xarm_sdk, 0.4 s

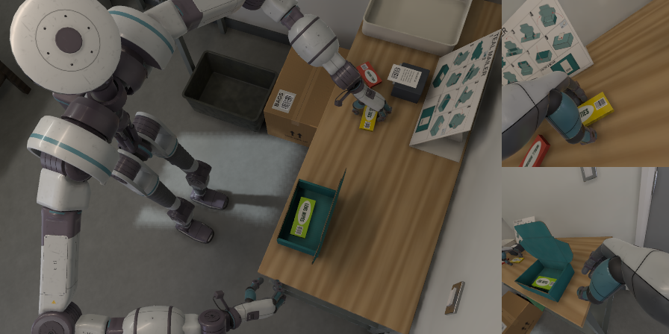R 600 -285 946, -11 72 -69, 99 15 0, 32, tips 21 32 153, 29 84 155, 6 84 154. L 705 491 800, 0 1 -100, -99 -10 -1, 72, tips 22 -12 153, 30 -104 155, 6 -104 154. Base. Camera 783 -402 2535, -23 28 -93, 91 39 -11
right.set_servo_cartesian([599.8, -284.6, 946.3, -179.7, -46.4, 98.2])
right.set_gripper_position(226)
right.move_thumb(21.4, 32.0, 153.2)
right.move_index(29.4, 84.3, 154.5)
right.move_middle(5.9, 83.7, 154.4)
left.set_servo_cartesian([704.6, 491.0, 799.9, -179.7, 0.6, -84.3])
left.set_gripper_position(517)
left.move_thumb(21.5, -11.5, 152.9)
left.move_index(29.9, -104.0, 154.6)
left.move_middle(5.8, -104.5, 154.3)
base.move(0.0, 0.0, 0.0)

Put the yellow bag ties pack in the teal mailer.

right.set_servo_cartesian([600.3, -284.5, 946.8, -179.7, -46.4, 98.3])
right.set_gripper_position(227)
right.move_thumb(21.2, 32.1, 153.2)
right.move_index(29.2, 84.0, 154.8)
left.set_servo_cartesian([704.8, 491.1, 799.8, -179.8, 0.6, -84.3])
left.set_gripper_position(470)
left.move_thumb(21.6, -15.2, 153.6)
left.move_index(29.9, -99.6, 154.7)
left.move_middle(5.8, -100.0, 154.3)
base.move(0.1, 0.0, 0.0)
